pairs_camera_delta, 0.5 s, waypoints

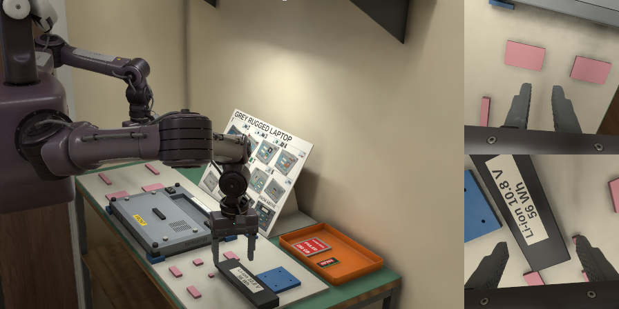R 3 253 1321, -2 93 36, -97 7 -23, 76. L -299 1 1776, -1 93 36, -78 21 -59, 23. Base. Camera 1564, 1 -93 -36

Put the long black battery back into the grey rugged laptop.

R: position x=+26 y=+18 z=-35 rotation rx=+0.6 ry=-16.4 rz=-6.5 | L: position x=+0 y=+0 z=-1 rotation rx=+0.1 ry=+0.2 rz=+0.1 | base forward=+0 left=+0 turn_left=+0.0
